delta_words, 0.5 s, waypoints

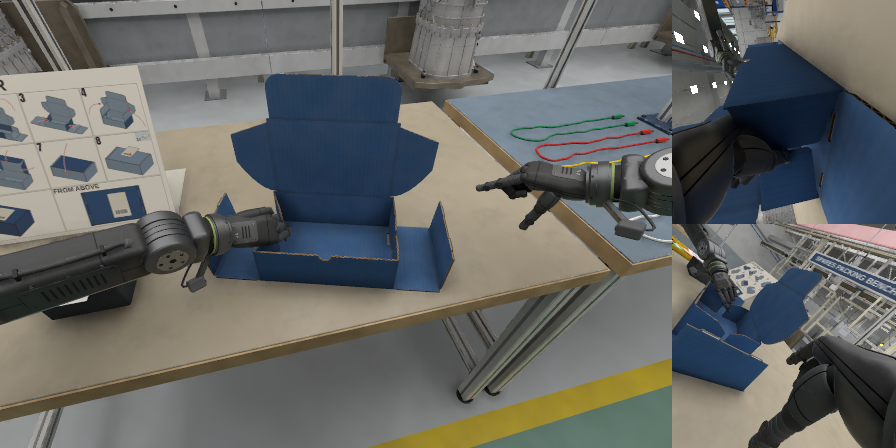R 285 359 405, -40 88 24, -75 -47 47, 60, tips 12 -10 103, 13 89 104, 5 37 64, -9 34 59, -18 32 56. L -117 433 421, 17 59 79, -98 16 9, 0, tips 14 -51 101, 13 -60 105, 5 -39 55, -9 -36 47, -18 -35 42. Base. Head 0 45. Camera 473, 0 71 71, 100 0 0

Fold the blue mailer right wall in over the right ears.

R left 10 down 24 near 12 close 16t500512496i500489496m500500498r500499496l501501494 L left 2 down 8 away 2 tipaway 1t501490494i502515496m500501499r500500500l501501501 B500500500 E502500
